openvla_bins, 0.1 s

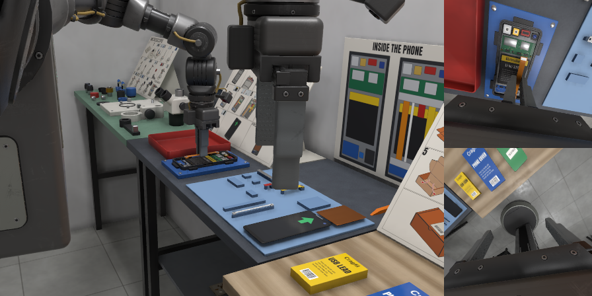R 49 3 409, -1 95 30, 4 30 -95, 110. L -53 7 1155, -1 95 30, 46 27 -85, 9. Base. Camera 1188, 1 -95 -30

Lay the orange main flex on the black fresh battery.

128 128 128 128 128 128 255 126 128 134 128 128 128 20 128 128 128
